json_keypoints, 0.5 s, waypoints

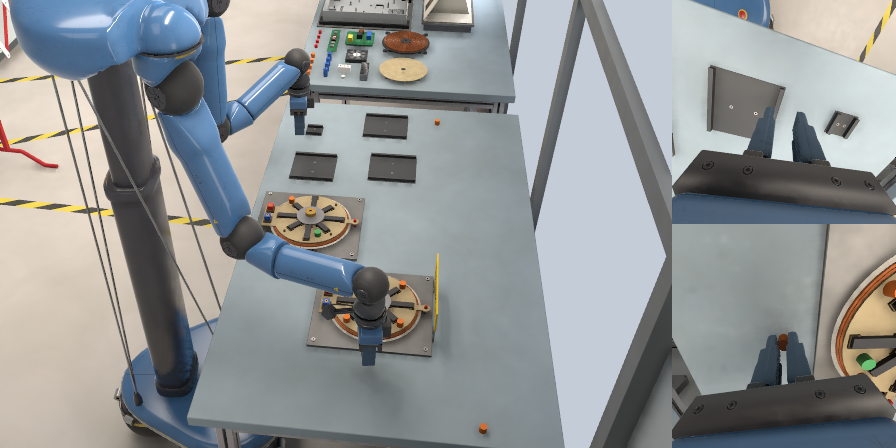R 470 -435 903, 0 0 -100, -5 100 0, 13. L 280 404 957, 0 0 -100, -1 100 0, 26. Base. Camera 411 -1471 2174, -1 76 -65, 100 1 0
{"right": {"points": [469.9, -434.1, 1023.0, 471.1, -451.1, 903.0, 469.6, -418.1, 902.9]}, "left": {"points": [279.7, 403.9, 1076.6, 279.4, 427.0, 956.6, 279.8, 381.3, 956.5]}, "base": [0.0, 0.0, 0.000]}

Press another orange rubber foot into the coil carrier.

{"right": {"points": [416.9, -324.7, 1052.2, 417.5, -334.4, 932.2, 416.0, -314.0, 932.3]}, "left": {"points": [279.4, 404.4, 1076.5, 279.1, 427.4, 956.5, 279.5, 381.7, 956.5]}, "base": [0.1, -0.1, 0.000]}
